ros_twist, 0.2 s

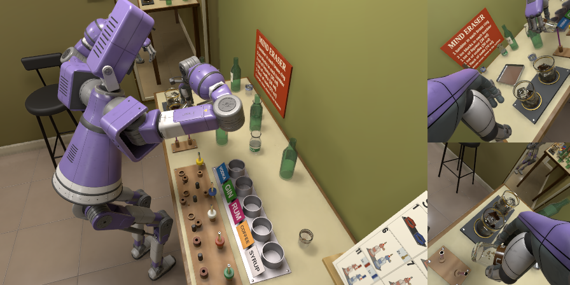R 373 -78 200, -7 -21 -97, 37 90 -22, 34, tips 17 21 124, 21 70 126, 4 70 126, -12 68 121. L 430 310 271, 0 0 -100, -61 79 0, 40, tips 15 -19 125, 24 -74 125, 6 -75 125, -10 -40 66. Base. Camera -255 -922 956, 49 54 -69, 71 -70 -4

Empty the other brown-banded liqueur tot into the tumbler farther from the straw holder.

right_twist: {linear: {x: -0.018, y: -0.241, z: 0.009}, angular: {x: -0.29, y: -0.10, z: -0.45}}
right_gripper: {position: 0.019}
right_thumb: {thumb_x: 0.000, thumb_y: 0.000, thumb_z: 0.000}
right_index: {index_x: 0.000, index_y: 0.000, index_z: 0.000}
right_middle: {middle_x: 0.000, middle_y: 0.000, middle_z: 0.000}
right_ring: {ring_x: 0.000, ring_y: 0.000, ring_z: 0.000}
left_twist: {linear: {x: 0.000, y: 0.000, z: 0.000}, angular: {x: 0.00, y: 0.00, z: 0.00}}
left_gripper: {position: 0.041}
left_thumb: {thumb_x: 0.000, thumb_y: 0.000, thumb_z: 0.000}
left_index: {index_x: 0.000, index_y: 0.000, index_z: 0.000}
left_middle: {middle_x: 0.000, middle_y: 0.000, middle_z: 0.000}
left_ring: {ring_x: 0.000, ring_y: 0.000, ring_z: 0.000}
cmd_vel: {linear: {x: 0.000, y: 0.000}, angular: {z: 0.00}}
